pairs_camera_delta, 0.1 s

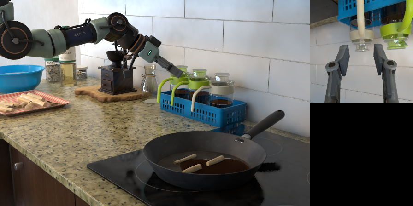R 63 -100 1303, 79 53 31, -21 -24 95, 40. Base. Camera 390, -1 -97 -24

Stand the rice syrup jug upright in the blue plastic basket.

position x=-3 y=-3 z=-2 rotation rx=-0.1 ry=+0.2 rz=+0.0
